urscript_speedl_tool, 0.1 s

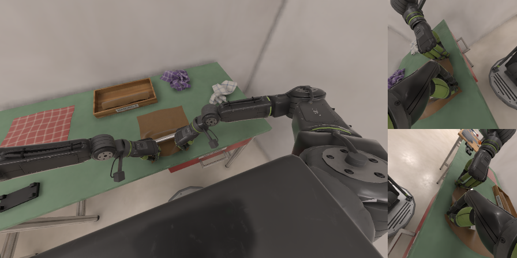R -42 563 247, -3 100 -1, -97 -3 -26, 0, tips 14 45 123, 21 49 125, 5 46 125, -13 47 122, -28 49 110. L -174 562 197, 3 100 1, -90 3 -43, 0, tips 14 -38 125, 21 -50 125, 3 -48 126, -12 -47 121, -28 -49 110. Base. Head -20 58. Camera 1428, 0 85 53, 100 0 0

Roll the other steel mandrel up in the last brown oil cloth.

speedl(in_tool([-0.003, 0.003, -0.017, 0.02, 0.04, 0.00]), a=5) # right
rq_move(255) # right
set_thumb([0.000, 0.000, 0.000]) # right
set_index([0.000, 0.000, 0.000]) # right
set_middle([0.000, 0.000, 0.000]) # right
set_ring([0.000, 0.000, 0.000]) # right
set_little([0.000, 0.000, 0.000]) # right
speedl(in_tool([-0.006, -0.003, -0.016, -0.02, 0.04, 0.00]), a=5) # left
rq_move(255) # left
set_thumb([0.000, 0.000, 0.000]) # left
set_index([0.000, 0.000, 0.000]) # left
set_middle([0.000, 0.000, 0.000]) # left
set_ring([0.000, 0.000, 0.000]) # left
set_little([0.000, 0.000, 0.000]) # left
set_base([0.000, 0.000, 0.00])
set_head([0.00, 0.00])
